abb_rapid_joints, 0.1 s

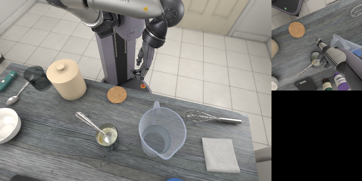R joints 151 34 50 101 -64 -107 -14, 391 -212 306, -33 -84 -44, 40 29 -87, 0, tips 54 81 67, 19 67 88, 4 71 93, -11 66 89. Torso joints 660. Camera 678 -364 684, -43 30 -85, 52 85 4
MoveAbsJ [150.7,34.2,49.5,101.4,-63.7,-107.2,-13.6], vmax, fine, tool0;
g_MoveTo 0.0;
Set_thumb [53.7,80.8,66.9];
Set_index [19.2,67.4,88.1];
Set_middle [3.8,71.0,93.4];
Set_ring [-11.4,66.1,88.9];
Set_torso [660.1];

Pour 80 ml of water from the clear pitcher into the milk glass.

MoveAbsJ [149.4,27.4,45.3,101.0,-62.9,-106.4,-21.2], vmax, fine, tool0;
Set_thumb [53.8,80.7,67.0];
Set_index [19.0,68.0,88.3];
Set_middle [3.8,70.8,93.3];
Set_ring [-11.4,65.9,88.8];
